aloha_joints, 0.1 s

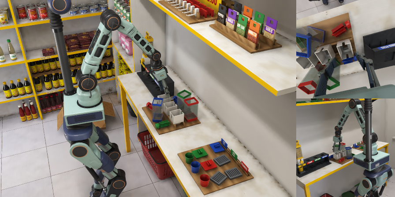R joints -6 23 4 119 -6 24 7, 506 79 136, 25 3 -97, -13 99 0, 76. Torso joints 370. Base. Camera 46 -1568 1226, 17 81 -56, 97 -23 -3
[-0.104, 0.402, 0.076, 2.080, -0.098, 0.413, 0.126, 0.55, 0.370, 0.000, 0.000, 0.000]

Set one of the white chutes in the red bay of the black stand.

[-0.119, 0.412, 0.067, 2.103, -0.110, 0.368, 0.136, 0.55, 0.370, 0.000, 0.000, 0.000]
